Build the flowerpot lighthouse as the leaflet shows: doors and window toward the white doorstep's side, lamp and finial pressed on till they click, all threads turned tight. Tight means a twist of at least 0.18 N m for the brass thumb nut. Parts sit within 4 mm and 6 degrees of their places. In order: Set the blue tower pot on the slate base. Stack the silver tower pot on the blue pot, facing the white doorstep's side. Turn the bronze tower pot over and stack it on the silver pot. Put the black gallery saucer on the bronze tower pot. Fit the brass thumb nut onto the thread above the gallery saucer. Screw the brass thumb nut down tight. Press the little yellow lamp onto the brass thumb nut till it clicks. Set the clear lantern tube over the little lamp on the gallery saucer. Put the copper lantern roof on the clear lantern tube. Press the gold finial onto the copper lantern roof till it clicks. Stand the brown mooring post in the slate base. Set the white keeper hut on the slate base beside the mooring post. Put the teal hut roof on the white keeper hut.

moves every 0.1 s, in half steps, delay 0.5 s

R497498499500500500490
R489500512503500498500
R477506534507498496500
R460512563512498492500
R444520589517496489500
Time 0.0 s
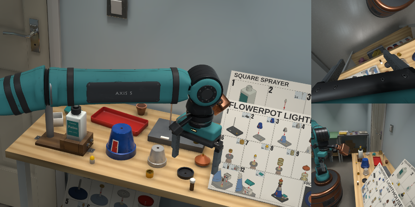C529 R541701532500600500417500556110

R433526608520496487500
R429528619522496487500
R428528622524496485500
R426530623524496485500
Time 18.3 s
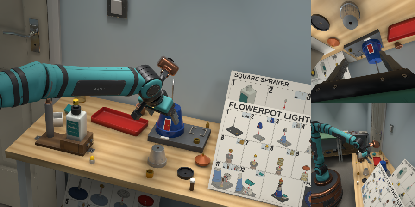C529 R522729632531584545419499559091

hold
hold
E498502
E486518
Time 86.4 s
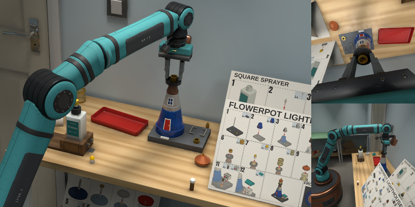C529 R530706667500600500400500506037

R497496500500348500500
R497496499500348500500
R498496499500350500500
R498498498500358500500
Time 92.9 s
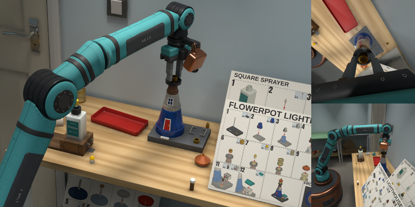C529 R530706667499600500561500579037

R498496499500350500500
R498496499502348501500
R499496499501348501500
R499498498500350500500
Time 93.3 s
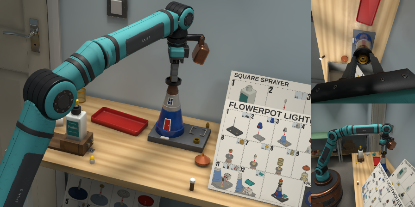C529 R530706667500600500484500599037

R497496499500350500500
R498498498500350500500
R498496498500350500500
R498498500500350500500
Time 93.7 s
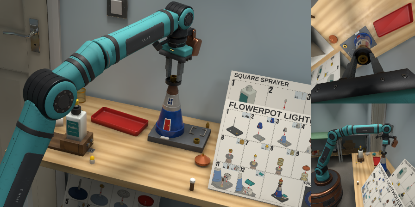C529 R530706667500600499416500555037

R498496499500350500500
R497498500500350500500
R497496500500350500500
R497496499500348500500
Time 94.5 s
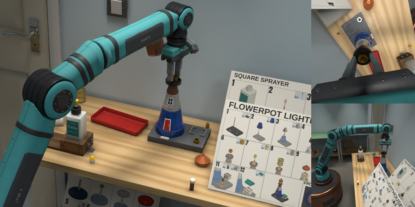C529 R530706667500600500453500412037

hold
R498496499500492500463
hold
hold
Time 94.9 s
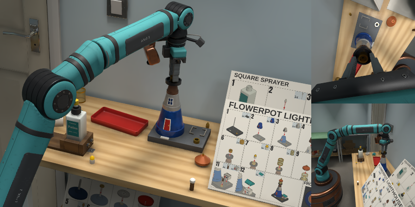C529 R530706667500600501541500409037

hold
R497496501500508500500
R497496501500546500500
R497496501500590500500
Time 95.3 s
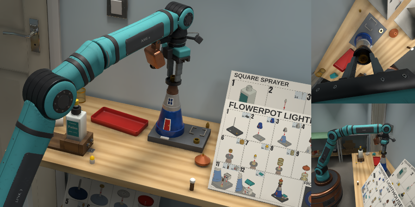C529 R530706667500600500556500417029

R498496499500626500500
R498496499500642500500
R498496500500648500500
R498496498500650500500
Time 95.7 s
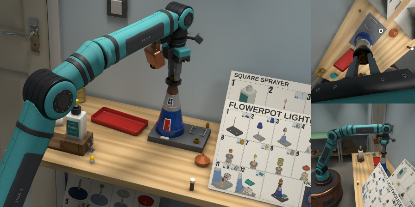C529 R530706667500600500554500416026

R498496498500650500500
R497496499500650500500
R496496498500650500500
R496496499500652500500
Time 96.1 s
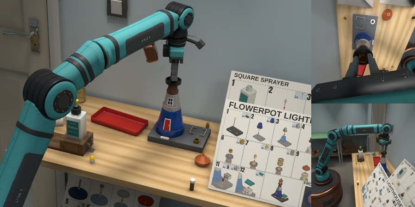C529 R530706667500600500492500400026

R497498498500652500500
R496498499500650500500
R496496497500650500500
R496496498500650500500
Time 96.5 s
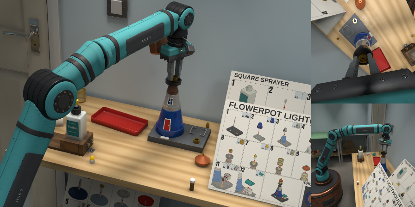C529 R530706667500600500415500447026

R495496497500650500500
R496496497500650500500
R496498498500652500500
R496498499498652499500
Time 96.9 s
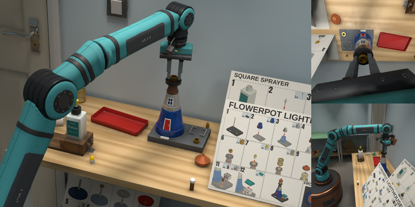C529 R530706667500600500404500527026

R496498498498650499500
R496498499498650499500
R496498498500650502500
R496498499500650502500
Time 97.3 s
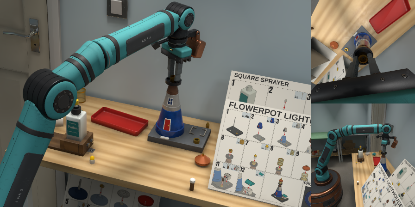C529 R530706667500600501445499584026

R496498500501650502500
R496498498498650501500
R496498499499652501500
R496498499499652502500
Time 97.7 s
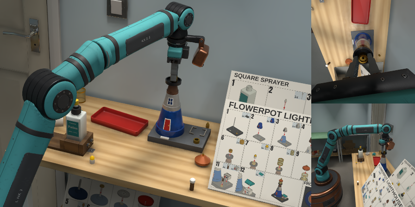C529 R530706667500600500525499597026

R496498498499652502500
R496498499500642502500
R496496500500604502500
R496496499500560502500
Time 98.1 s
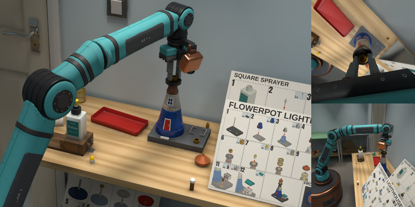C529 R530706667500600501592499538026

hold
hold
hold
hold
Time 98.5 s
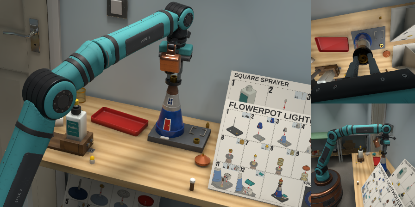C529 R530706667501600500593499463026

R497496499500500500511
hold
R497498499
hold
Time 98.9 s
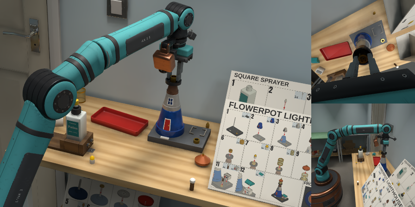C529 R530706667500600500588500453026

R497498499500492500500
R497496499500454500500
R497496499500410500500
R497498499500374500500
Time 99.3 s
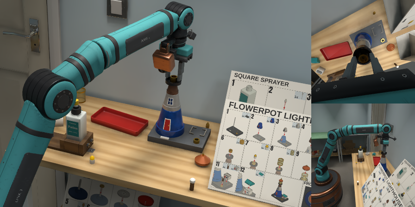C529 R530706667500600500588500453037

R498498499500358500500
R498498498500352500500
R498496498500352500500
R498496499500352500500
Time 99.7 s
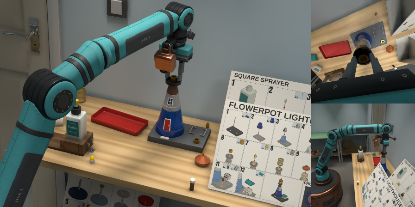C529 R530706667500600500596500471037

R498496499500350500500
R498498499500350500500
R499498498502350499500
R497498499502350499500
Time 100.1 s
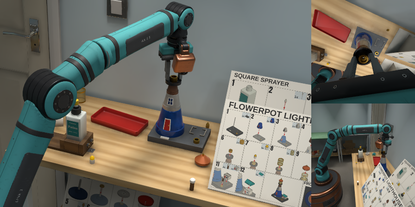C529 R530706667500600500588500547037

R498496499502350499500
R496496498500350500500
R498496498500352500500
R498496499500352500500
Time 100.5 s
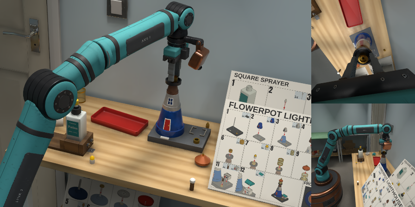C529 R530706667500600499525501597037

R498496499500350500500
R499498499500350500500
R497498499500350500500
R497498499500350500500
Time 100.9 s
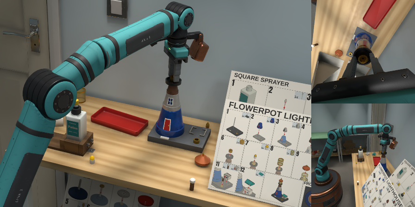C529 R530706667500600500446500584037

R498496498500350502500
R498496498500350502500
R499496498500352500500
R498498499500352500500
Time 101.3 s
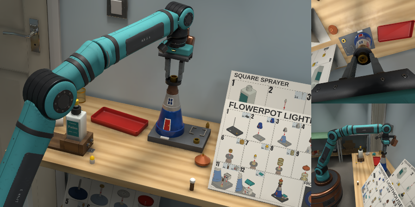C529 R530706667500600500404500528037

R498496499500350500500
R497498500500350500500
R497498499500350500500
R497498499500350500500
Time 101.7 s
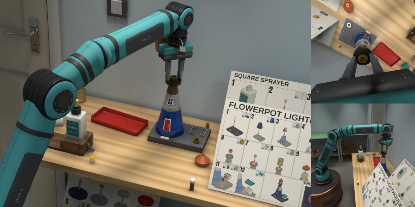C529 R530706667500600500414500449037

R498496498500358500500
R498496500500396500500
hold
hold
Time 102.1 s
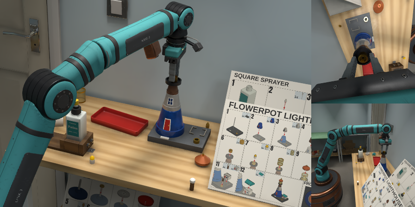C529 R530706667500600500489500401037

R498498499498492499463
hold
hold
hold
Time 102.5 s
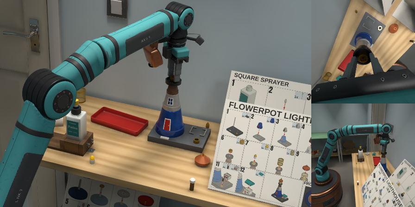C529 R530706667500600500550500413037

R498498499500508500500
R498498499500546500500
R498498499500590500500
R498498499500624500500
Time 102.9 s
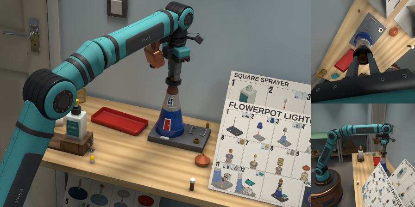C529 R530706667500600500553500415026

R498498499500640500500
R498498500500644500500
R498498498500648500500
R498498498500648500500
R497498499500648500500
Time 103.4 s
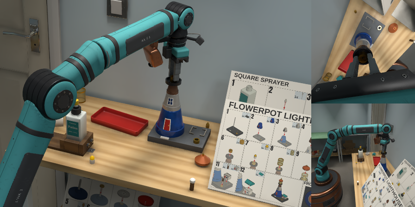C529 R530706667500600500527500404026

R496498498500648500500
R497498497500648500500
R497498498500648500500
R497498497500648500500
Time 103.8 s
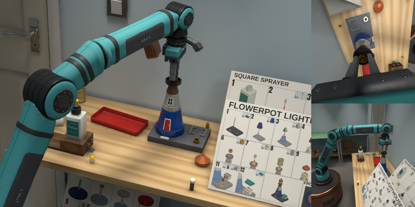C529 R530706667500600500460500408026

R496498497500650500500
R496498498500650500500
R495498497500650500500
R496498497500648500500
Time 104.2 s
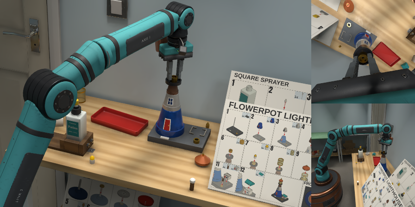C529 R530706667500600500403500476026

R496498498500648500500
R496498499500648500500
R496498498500648500500
R494498498500648500500
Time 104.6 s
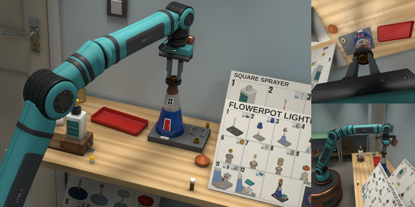C529 R530706667500600500411500546026

R496498498500648500500
R496498499500648500500
R496498499500648500500
R496498500500648500500
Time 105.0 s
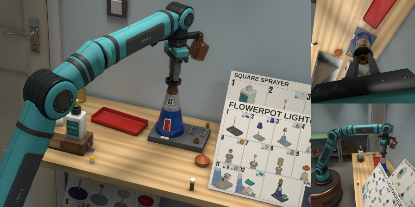C529 R530706667500600500483500598026

R494498500500650500500
R496498499500650500500
R496498500502650501500
R496498499502642500500
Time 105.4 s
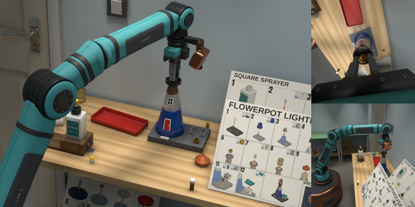C529 R530706667500600500551500586026

R496498500500604502500
R496498499500562502500
hold
hold
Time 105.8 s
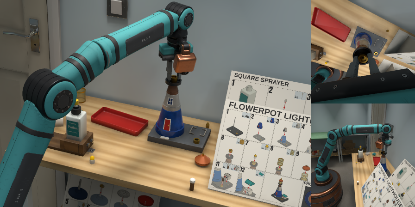C529 R530706667501600500599500512026

R497496499500502500500
hold
R497496499500500500512
hold
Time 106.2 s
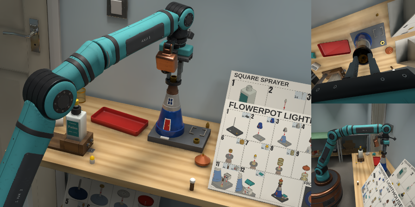C529 R530706667500600500592500460026

hold
R497498499
hold
hold
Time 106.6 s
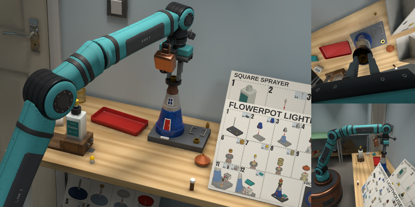C529 R530706667500600500590500457026

R497498499500470500500
R497496499500442500500
R497496499500418500500
R497496499500414500500
R498498498500434500500
hold
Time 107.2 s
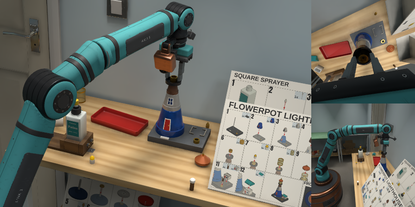C529 R530706667500600500590500457038

hold
R498498500500496498462
hold
R498496500
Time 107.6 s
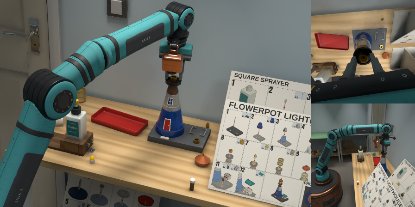C529 R530706667499600500600501497038

hold
R496496498500504500500
R496496498500528500500
R496496498500550500500
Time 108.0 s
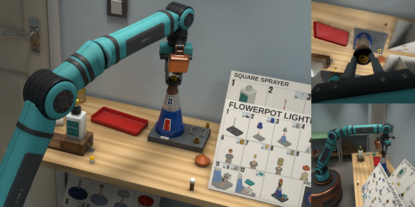C529 R530706667500600500600500508026

R496496498500548500500
R496496498500534500500
hold
hold
hold
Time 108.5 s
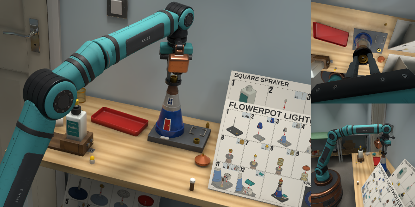C529 R530706667500600500600500505026

hold
R496496501500502500512
hold
hold
